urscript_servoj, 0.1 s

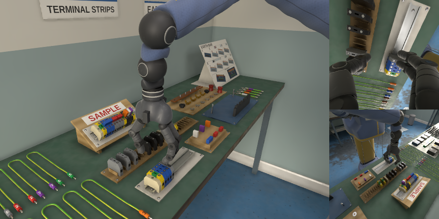R joints 117 31 -117 125 -67 12 -16, 607 -104 69, -1 0 -100, -96 -29 1, 70, tips 0 -47 176, 15 45 178, -15 46 178. Torso joints 573. Camera 203 308 473, 60 -68 -41, -75 -66 1
servoj([2.0427, 0.5359, -2.0470, 2.1850, -1.1649, 0.2109, -0.2746])
rq_move(138)
set_thumb([0.000, -0.047, 0.176])
set_index([0.015, 0.045, 0.178])
set_middle([-0.015, 0.046, 0.178])
set_torso([0.573])

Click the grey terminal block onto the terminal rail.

servoj([2.0290, 0.5316, -2.0629, 2.1807, -1.1490, 0.1865, -0.2733])
rq_move(137)
set_middle([-0.015, 0.047, 0.178])
